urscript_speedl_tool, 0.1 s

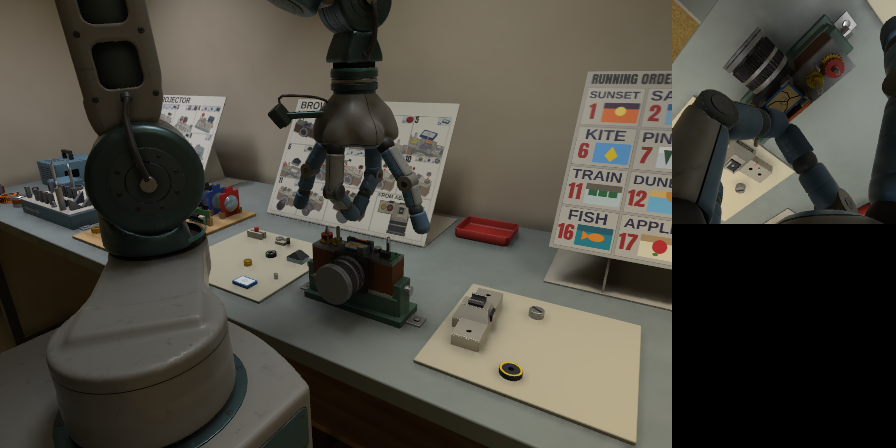R 23 194 571, 0 100 0, 57 0 82, 0, tips 0 -9 151, 98 0 156, 0 4 149, -97 0 156. Base. Camera 350, -1 35 94, 100 3 0

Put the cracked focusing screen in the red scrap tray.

speedl(in_tool([0.000, 0.000, 0.000, 0.00, 0.00, 0.00]), a=5)
rq_move(255)
set_thumb([0.000, -0.056, 0.032])
set_index([-0.023, 0.000, 0.006])
set_middle([0.000, 0.086, 0.050])
set_ring([0.021, 0.000, 0.005])
set_base([0.000, 0.000, 0.00])
